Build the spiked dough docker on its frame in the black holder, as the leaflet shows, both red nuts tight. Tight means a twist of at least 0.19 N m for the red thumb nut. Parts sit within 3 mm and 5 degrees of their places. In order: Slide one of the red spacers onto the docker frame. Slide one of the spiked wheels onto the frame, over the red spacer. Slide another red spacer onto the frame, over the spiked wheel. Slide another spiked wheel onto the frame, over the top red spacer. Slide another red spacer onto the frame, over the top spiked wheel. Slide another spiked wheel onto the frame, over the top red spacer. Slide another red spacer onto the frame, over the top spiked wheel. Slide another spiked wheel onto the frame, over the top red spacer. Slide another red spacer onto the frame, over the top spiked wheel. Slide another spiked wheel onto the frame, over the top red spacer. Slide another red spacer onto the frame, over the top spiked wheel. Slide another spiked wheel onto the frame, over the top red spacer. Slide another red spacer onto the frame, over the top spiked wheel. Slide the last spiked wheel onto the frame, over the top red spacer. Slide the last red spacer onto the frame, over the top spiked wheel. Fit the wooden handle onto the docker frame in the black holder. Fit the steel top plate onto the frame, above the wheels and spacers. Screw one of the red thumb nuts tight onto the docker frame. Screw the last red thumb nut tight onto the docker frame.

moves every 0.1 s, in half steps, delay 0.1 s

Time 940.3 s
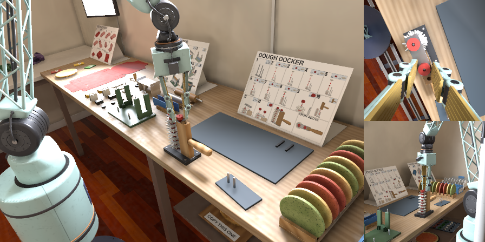C530 R483621471500600499597500524031e397456459

R500500500499422502500
R500500500500422500500
R500500500500422500500
R500500500500422500500
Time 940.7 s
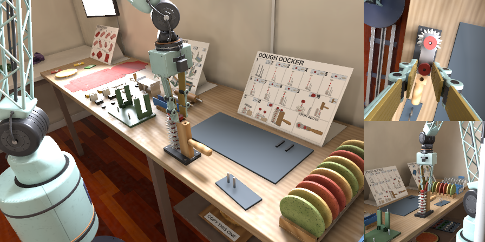C530 R483621471500600499567501574031e398456459

R500500500500422500500
R500500500500422500500
R500500500499422502500
R500500500499422502500
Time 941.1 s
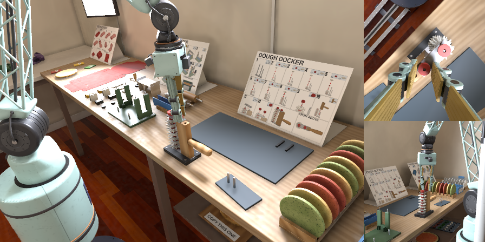C530 R483621471500600499514501599031e397456459

R500500500500422500500
R500500500502422501500
R500500500502420501500
R503500499500420500500
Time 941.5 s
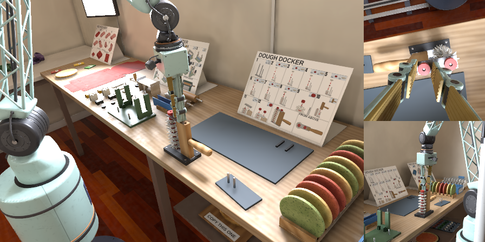C530 R483621471500600499457501590031e397456459

R500500500500422500500
R500500500500422500500
R500500500500422500500
R500500500499422502500
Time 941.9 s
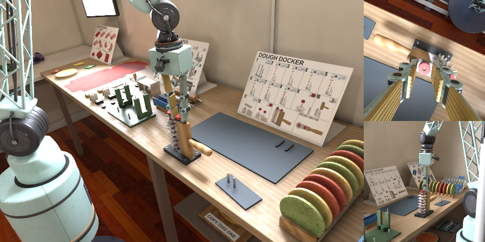C530 R483621471500600500414500551031e398456459

R500500500499422502500
R500500500500422500500
R498500499500422500500
R500500500500428500482
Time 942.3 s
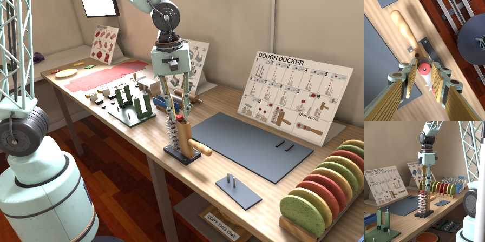C530 R483621471500600499400500494031e398456459

R502500501500456500500
R500500500500484500500
hold
hold
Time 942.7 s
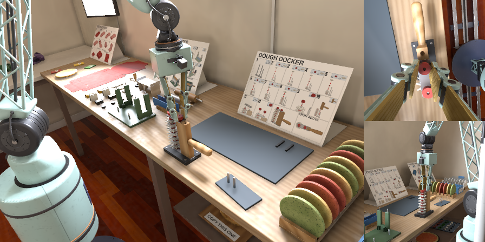C530 R483621471500600499408500460024e397456459

hold
hold
R500500500
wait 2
R500500500500516500500
R500502500500536500500
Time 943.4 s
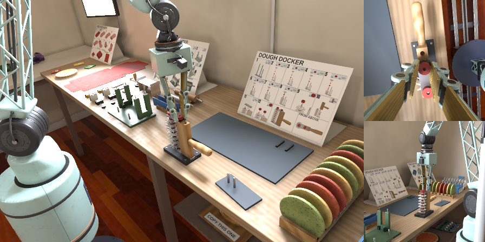C530 R483621471500600499408500461023e397456459

R500502500500558500500
R500502500500574500500
R500502500500582500500
R500502500500584500500
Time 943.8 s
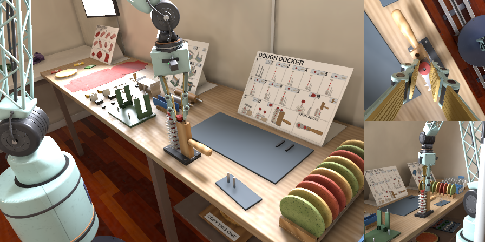C530 R483621471500600499400500507023e398456459

R500502500500584500500
R500502500501584498500
R500502500499584497500
R500502500498584499500
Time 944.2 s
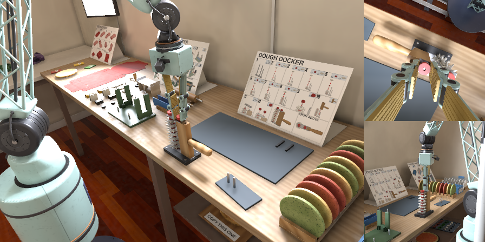C530 R483621471500600499423500564023e398456459

R500502500498582499500
R500500500500582500500
R500500500499584497500
R500500500498582499500
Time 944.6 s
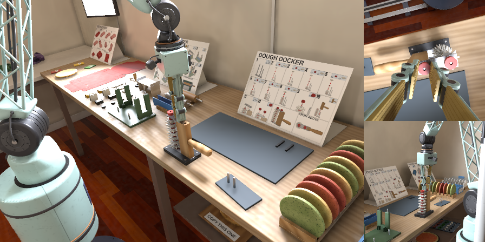C530 R483621471499600499476500597023e398456459

R499500502498582499500
R500502500500582500500
R500500500501582498500
R500500500499584497500
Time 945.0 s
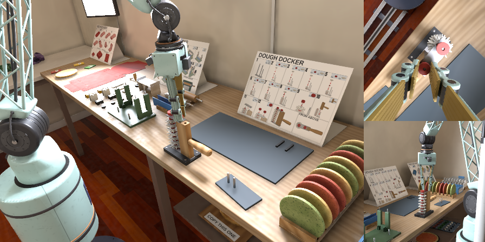C530 R483621471500600499536501593023e398456459

R499500502498584499500
R499500502500584500500
R500500500500582500500
R500500500500584500500
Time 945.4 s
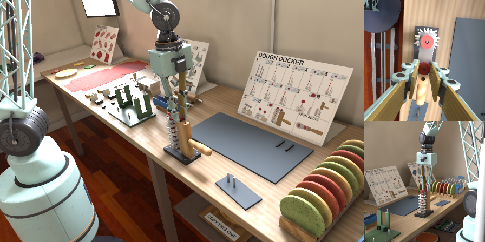C530 R483621471500600499584501554023e398456459

R500500500500582500500
R499500502501580498500
R499500502501566498500
R500500500500550500500
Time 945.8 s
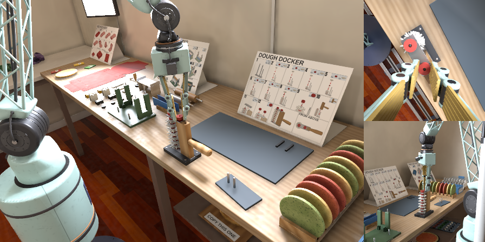C530 R483621471500600499600500497023e398456459

R502500501500540500500
R500500500500536500500
R499500502501530498500
R499500502501526498500
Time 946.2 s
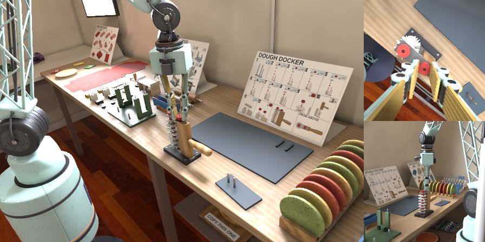C530 R483621471499600499595500469023e398456459

R500500500500516500500
hold
hold
R499500502500502500513
hold
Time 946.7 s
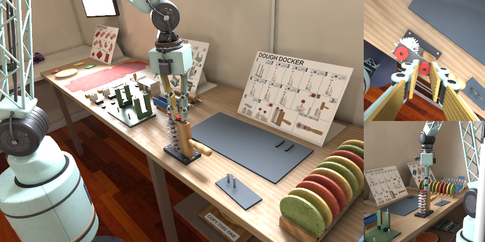C530 R483621471500600499592500462023e398456459

hold
R500500500
R501496498
R500478500
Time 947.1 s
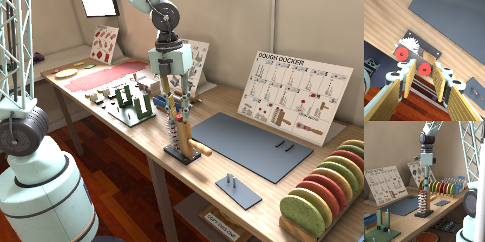C530 R483621471500600499592500461037e398456459

R500452500500500500534
R500422500
R500404500
R500404500
